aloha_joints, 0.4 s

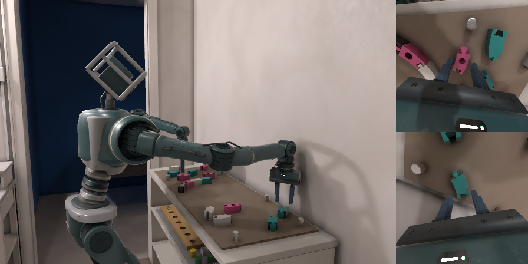R joints 76 47 -69 48 -104 91 154, 571 -464 71, 0 0 -100, -44 90 0, 44. L joints 95 38 -104 100 91 -78 33, 463 155 69, 0 0 -100, 49 87 0, 44. Torso joints 398. Base. Camera -369 -1279 512, 54 83 -14, 84 -54 0
[1.651, 0.661, -1.821, 1.751, 1.595, -1.361, 0.568, 0.40, 1.330, 0.817, -1.210, 0.846, -1.818, 1.596, 2.682, 0.40, 0.398, 0.000, 0.000, 0.000]

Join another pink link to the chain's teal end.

[1.589, 0.648, -1.842, 1.729, 1.542, -1.312, 0.571, 0.40, 1.329, 0.818, -1.210, 0.847, -1.817, 1.596, 2.682, 0.40, 0.398, 0.000, 0.000, 0.000]
